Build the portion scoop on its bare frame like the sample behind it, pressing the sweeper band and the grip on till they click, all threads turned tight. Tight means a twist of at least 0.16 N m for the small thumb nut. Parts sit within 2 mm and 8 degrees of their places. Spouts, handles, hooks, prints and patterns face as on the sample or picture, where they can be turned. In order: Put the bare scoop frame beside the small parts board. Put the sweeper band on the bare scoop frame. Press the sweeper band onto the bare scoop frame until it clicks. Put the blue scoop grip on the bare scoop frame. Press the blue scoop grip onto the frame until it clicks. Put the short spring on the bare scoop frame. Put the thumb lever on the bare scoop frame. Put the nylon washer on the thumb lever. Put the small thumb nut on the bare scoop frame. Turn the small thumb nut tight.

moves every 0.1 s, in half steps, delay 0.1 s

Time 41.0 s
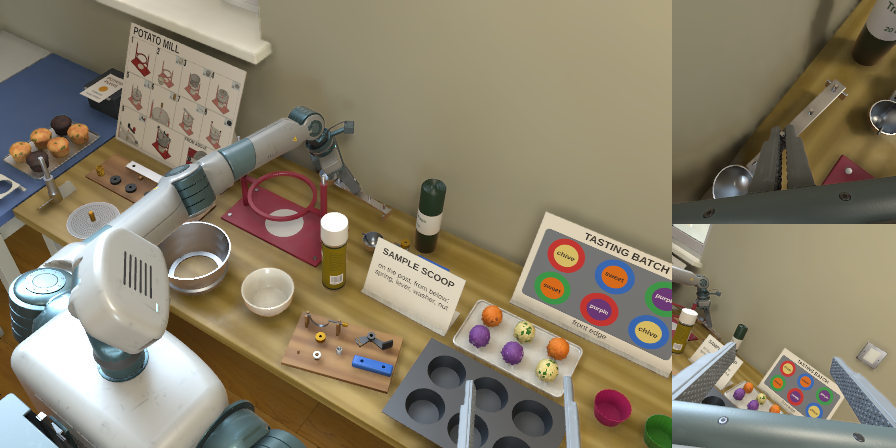C546 R568720382519507598592465484128e532786276 L514809580547588511521500402006e420751515

R512514499499500506500 L496458498
R522524500499500510500 L496430498
R528532500499500512500 L496412496
R532540503499500514500 L499396490500498500500
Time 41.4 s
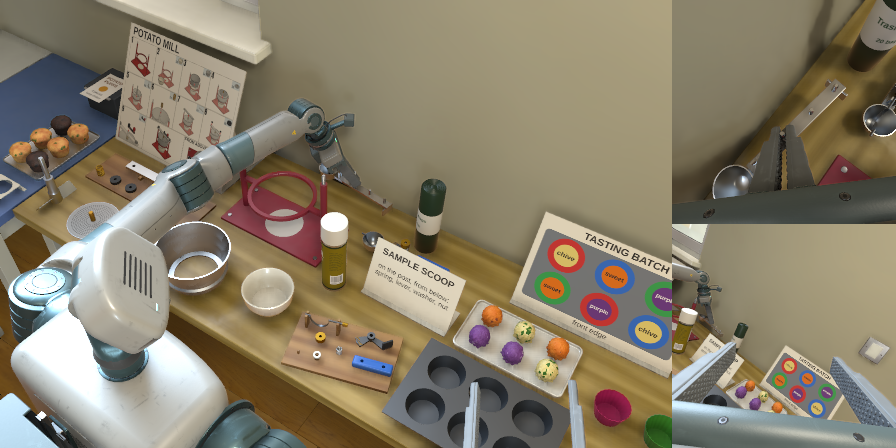C546 R572723382519508598594469485128e531787277 L514800580547588511521500402006e419746516

R534546507499500516500 L500390480500496500500
R533554511498498518500 L505388462500492500500
R533560517498496520500 L509388447498488498500
R530568523496494522500 L512388435498484498500
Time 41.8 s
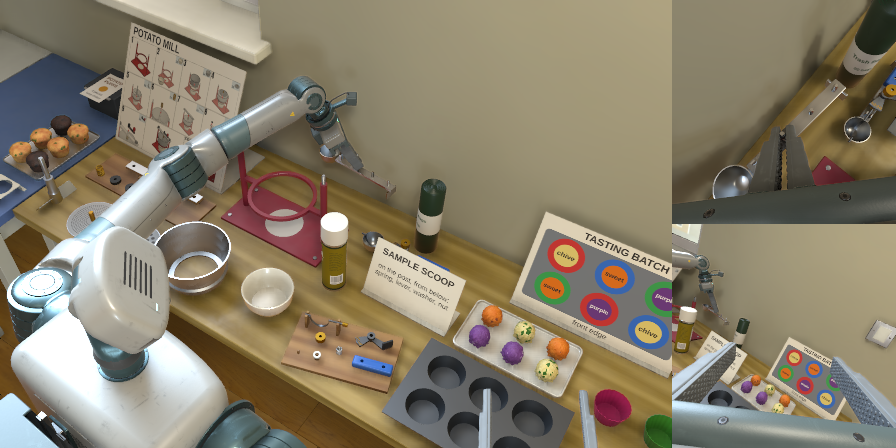C546 R578733384516511598597479486128e529790278 L516781575547588513526501403006e415739519

R526572528496492522500 L515392425498482500500e496470504
R521578538494490522500 L517396417500482500500
R514580545492488519500 L518400411500482500500
R507582553490486519500 L516408405500484500500
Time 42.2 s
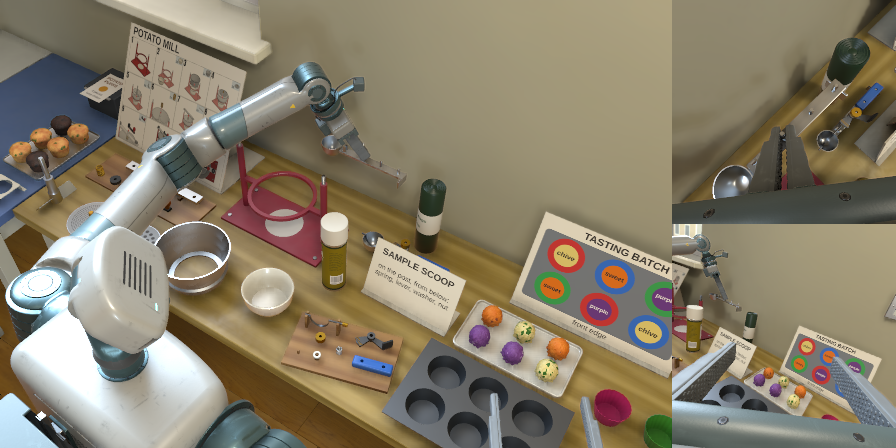C546 R583746390509515598599492493128e530791280 L519763561545587518536501407006e414734520

R497582560490484517500 L515416401498486500500
R486582567488480517500e535488517 L516428391498488500500
R477578574489478515460e542486522 L516438383498490500500
R469574578487474513460 L515454377498492500500
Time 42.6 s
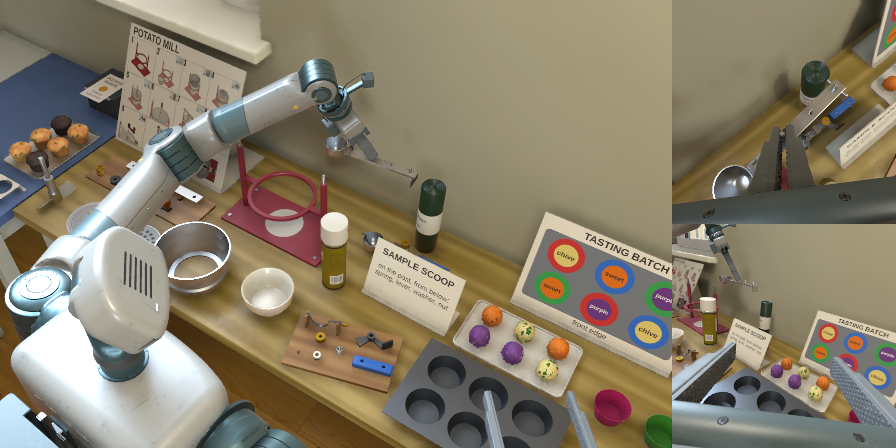C546 R582760402495521598600502504126e535790283 L522750544543587522544500410006e417729519

R461570581487472511460 L513466373
R453564582485470507460 L511476371500496500500
R444558583486470505460 L512484369
R439550581484468501467 L510496368
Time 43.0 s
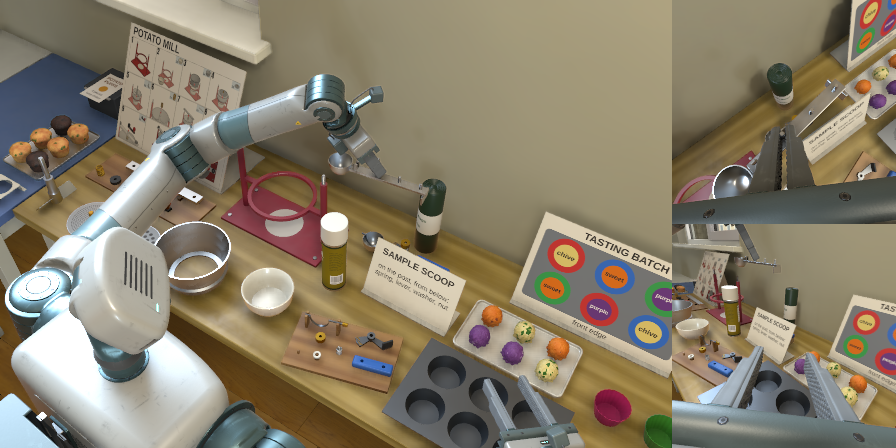C546 R575772416477528593597509521046e545787290 L525746522543587523547501412006e422727517

R433546576484466499500 L509508370498500500500e538498483
R429540572484464495500 L505526376498498500500e533496485
R426534568485464493500 L502542386e529504487
R426530562483464488500 L497564401498498500500e523530488
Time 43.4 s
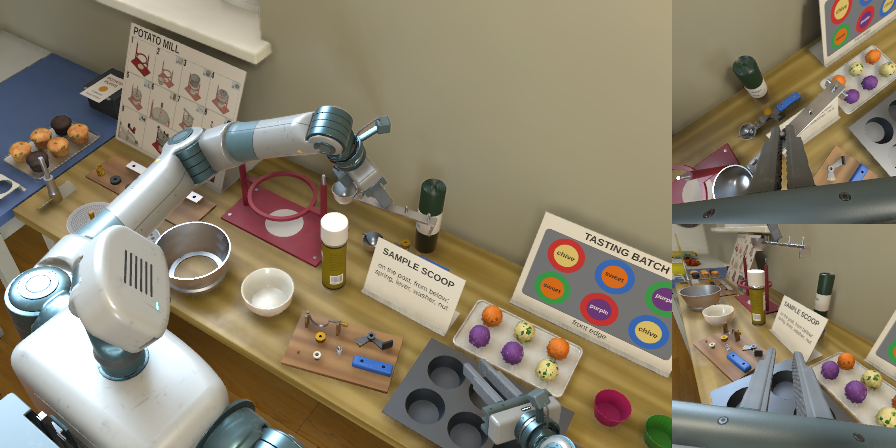C546 R563780429459537584591510540023e555784301 L527749500543587524548501412006e427727515

R427524554483464486500 L493582417498498500500
R430518546483466484500 L492594435498498500500
R430518540485466483500 L491604447500498500500
R437516533486468481500 L491600461500498500500
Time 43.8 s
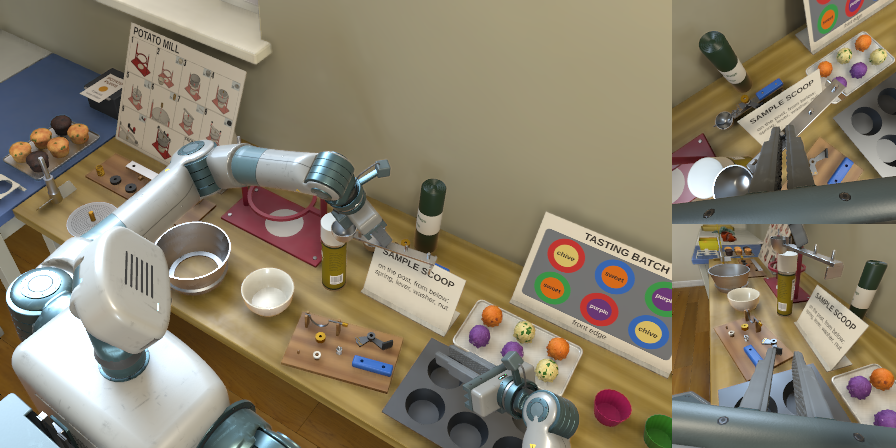C546 R551785438446548569581508557023e563782315 L526765488542587524549500413006e430736513

R441514527486468481500 L493596471
R448512519486470479500 L494590479
R453510514486470479500 L495586484
R457508508488472479500 L495584490
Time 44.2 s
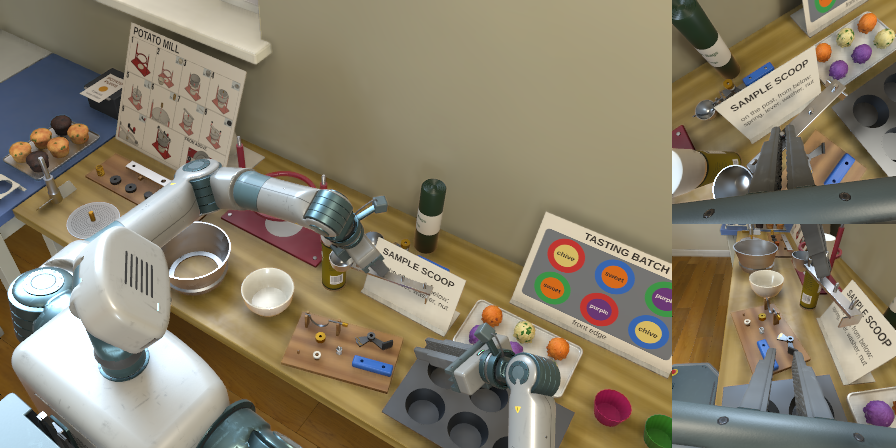C546 R542788442441560554570504571023e568780329 L526781484542587524550500413006e429747511

R463506505488474479500 L497584492
R468506501490478481500 L497586494
R474504500490480481500 L496586496
R476504498491482483500 L496584498
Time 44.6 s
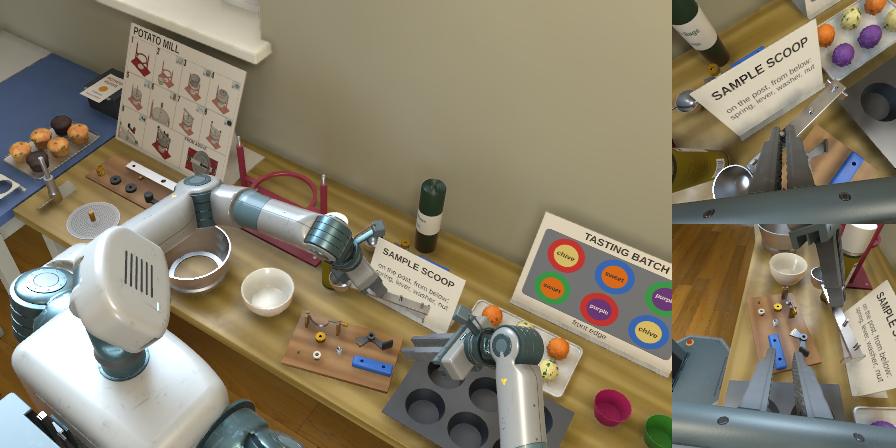C546 R537789443442570542560501580023e571778338 L526797483542588524550500413006e427756510

R480502496491484483500 L496582500
R484502495493486485500 L496570500
R488500495495490490500 L496556500
R492500497497494494500 L496532498
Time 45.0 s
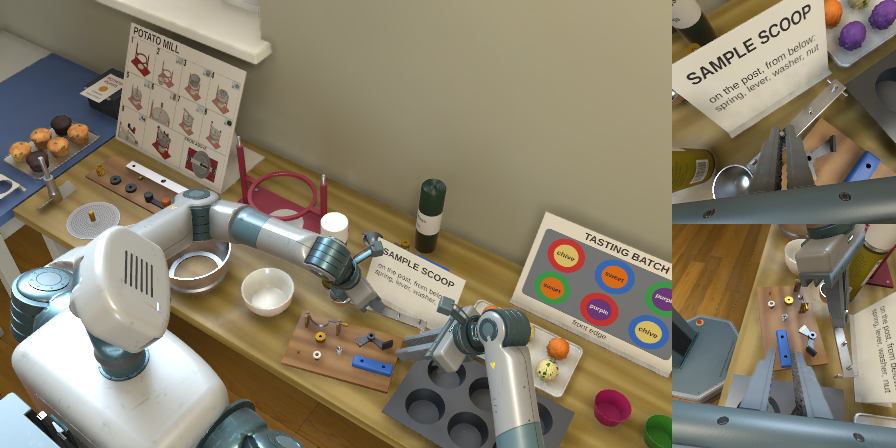C546 R535790442445577534552500585023e572776344 L525810483542588524550500413006e424764508

hold
L498502498500498500500
hold
hold
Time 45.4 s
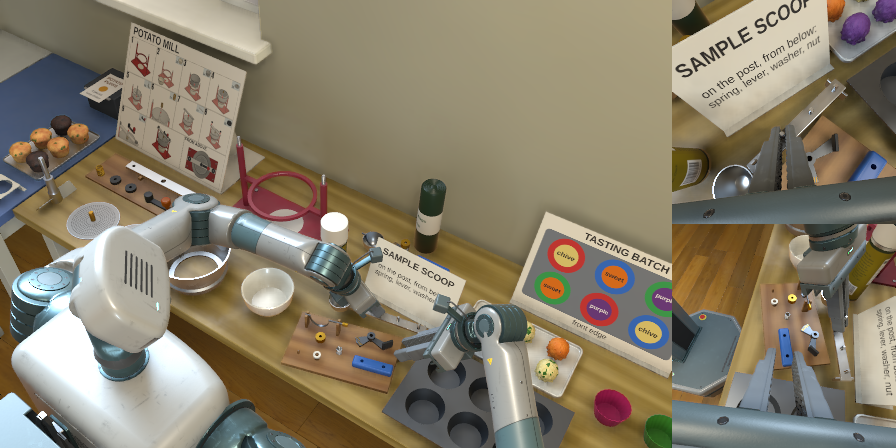C546 R534790442446578532552500586023e572776345 L525812483542588525550500414006e424765508

L496498500
hold
R496496500
R494496499 L496498502
R494494499
R494496499
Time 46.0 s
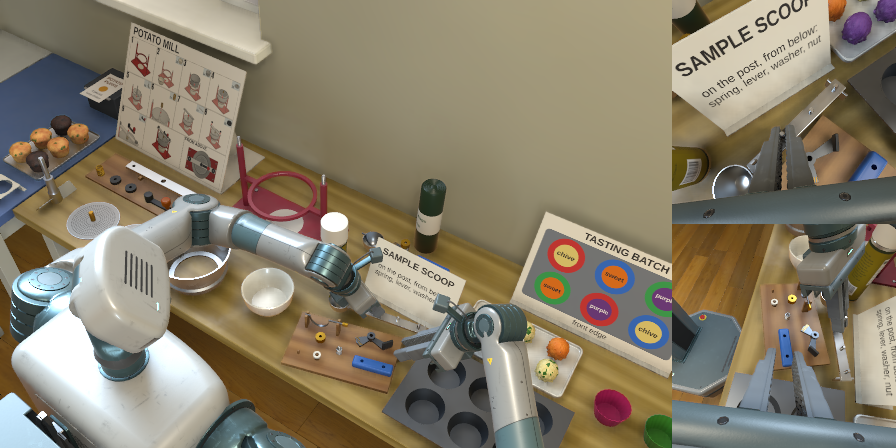C546 R534790442446578532552500586023e572776345 L525812483542588525550500414006e424765508

hold
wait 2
L498500500
L498506498
L498516498
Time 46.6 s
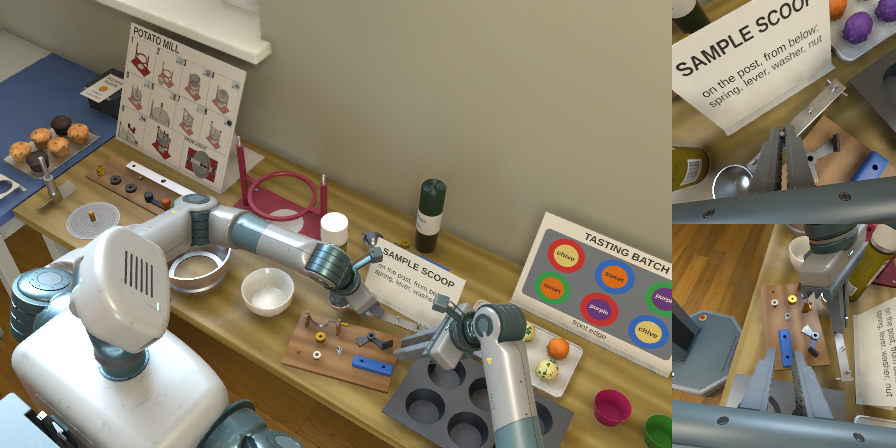C546 R534790442446578532552500586023e572776345 L525813483542588525550500414006e424766508

L498524498500502498500
L498520500
L498514500
hold
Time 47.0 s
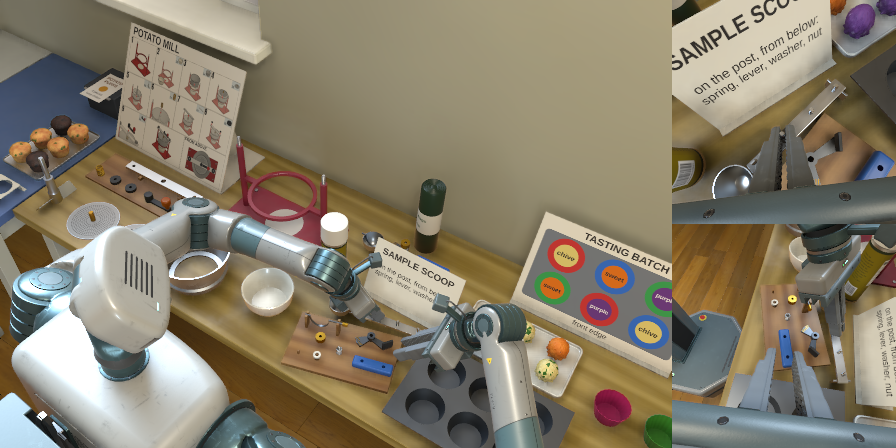C546 R534790442446578532552500586023e572776345 L526816483542587524550500413006e423768507

hold
hold
hold
L498500500498500500516
hold
